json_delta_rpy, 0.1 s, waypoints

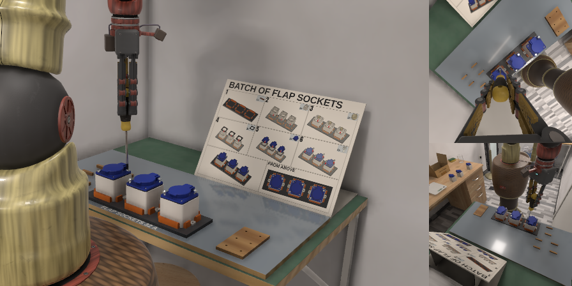R 554 332 254, 0 0 -100, -62 -78 0, 31. Camera -309 -507 559, 79 53 -31, 57 -82 5

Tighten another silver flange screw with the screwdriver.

{"arm": {"position": {"x": 0.2, "y": -1.4, "z": 0.1}, "rotation": {"roll": 0.0, "pitch": 0.1, "yaw": 27.0}, "grip": 0.16}}
